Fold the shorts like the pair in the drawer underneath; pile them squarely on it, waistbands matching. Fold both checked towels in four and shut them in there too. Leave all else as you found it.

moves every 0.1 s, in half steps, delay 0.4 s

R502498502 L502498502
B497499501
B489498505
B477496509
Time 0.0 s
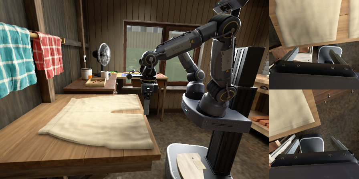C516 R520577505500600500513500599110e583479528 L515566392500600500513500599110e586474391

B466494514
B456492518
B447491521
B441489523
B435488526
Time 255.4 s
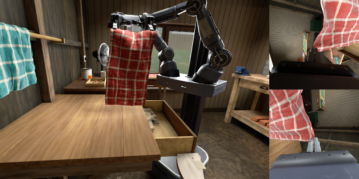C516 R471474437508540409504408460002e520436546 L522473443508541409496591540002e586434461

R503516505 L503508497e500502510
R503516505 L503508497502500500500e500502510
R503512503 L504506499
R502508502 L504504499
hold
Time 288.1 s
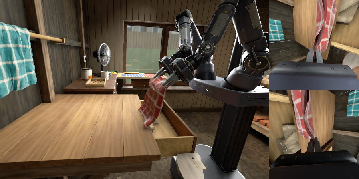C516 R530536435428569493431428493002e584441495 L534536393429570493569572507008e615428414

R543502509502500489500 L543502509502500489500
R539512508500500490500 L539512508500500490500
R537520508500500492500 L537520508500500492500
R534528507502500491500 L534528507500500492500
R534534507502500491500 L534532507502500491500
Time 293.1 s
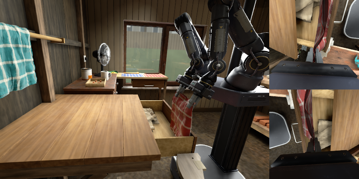C516 R568568441457590495410457491003e579450485 L571568399458591495590543509008e598440422

R473510498 L477510497
R473510498 L475510499
R473510498 L475510499
R477512499 L479512498
R479514498500500498500 L479512498
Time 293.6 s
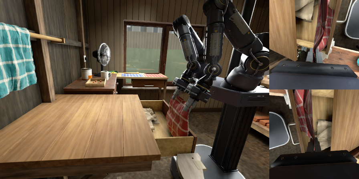C516 R562572440457590495410457491003e576454484 L565572398458591495590542509008e593443422

R482514500 L481514498
R482516500 L483516498
R482516500 L484516499502500500500
R481516498 L484516499
R483516498 L484516499500500498500
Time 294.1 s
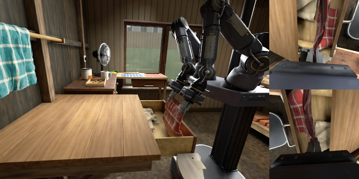C516 R556576440458591495410458491003e573457485 L560576398458591495590542509008e590447421

R484518499 L484516499
R484518499 L484518499e485522505
R482518500500500498500 L485518499
R484518499 L485518499
R484518499 L484518499
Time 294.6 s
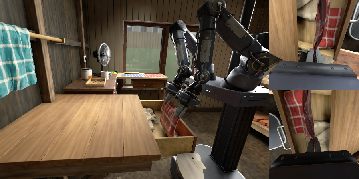C516 R551581439458591495410458491003e571462484 L555581397459591496591541509008e586451419

R485518499 L484518499
R485520499 L485518499
R485520499 L485518499500500498500
R484520499500500498500 L485520499
R485520499502500498500 L485520499
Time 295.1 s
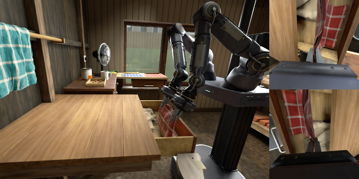C516 R546586439459591495409459491003e568466484 L550586397459591496591541509008e582457420

R485520499 L487520499500500498500
R487520499500500498500 L487520499
R488520501 L487520499502500498500
R488520501500500498500 L486520501
R487520499 L485520499
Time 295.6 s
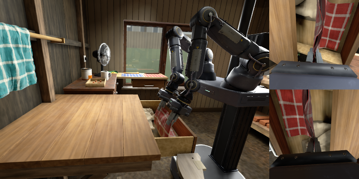C516 R541592438460592496409460491003e566472482 L546592397460592496591540509008e579462418

R485520499500500498500 L488520501500500498500
R488522501 L488520501
R492516500500500498500 L492516500
R496510501 L496510499
R498504500 L498504500500500500500
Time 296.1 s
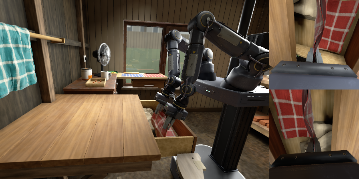C516 R537597438462592496408462491003e564477482 L542598396462592496592538509008e576467415

R500502502
hold
hold
hold
hold
